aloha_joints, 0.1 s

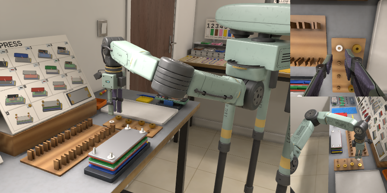R joints -10 105 81 106 73 94 -38, 560 -332 923, 0 1 -100, -87 -50 0, 29. Torso joints 616. Base. Camera 1034 572 1306, -54 -78 -31, -83 56 3
[-0.176, 1.831, 1.417, 1.846, 1.276, 1.648, -0.656, 0.24, 0.616, 0.000, 0.000, 0.000]

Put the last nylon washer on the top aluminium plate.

[-0.157, 1.795, 1.431, 1.841, 1.320, 1.637, -0.643, 0.24, 0.619, 0.000, 0.000, 0.000]
